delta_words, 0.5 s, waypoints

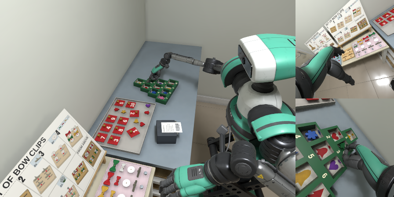R 72 898 1294, 13 99 -1, -99 13 4, 0, tips 32 78 95, 29 110 121, 5 40 64, -10 37 59, -22 38 55. L 102 567 267, 1 100 0, 100 -1 -9, 96, tips 15 12 123, 21 -106 124, 4 -106 125, -13 -107 122, -28 -104 102. Base. Camera 928, 0 64 77, 100 0 0

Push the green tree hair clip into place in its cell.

R right 7 near 3 tipaway 0t500500500i500500500m500500500r500500500l500500500 L right 0
